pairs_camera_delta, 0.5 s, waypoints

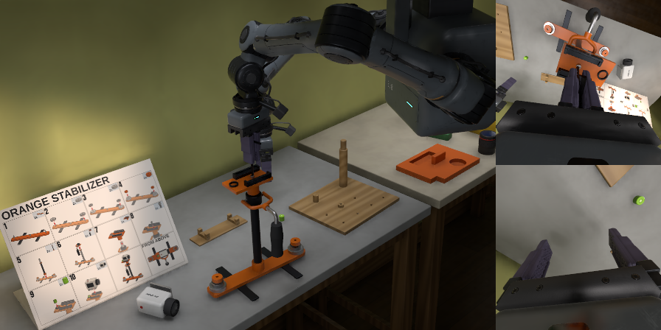R 48 17 2030, 6 89 46, 16 44 -88, 94. L 9 -20 1579, 6 89 45, -69 37 -62, 8. Base. Camera 1049, -6 -89 -46

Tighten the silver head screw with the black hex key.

L: position x=+0 y=+1 z=-2 grip=-8 | base forward=+0 left=+0 turn_left=+0.0
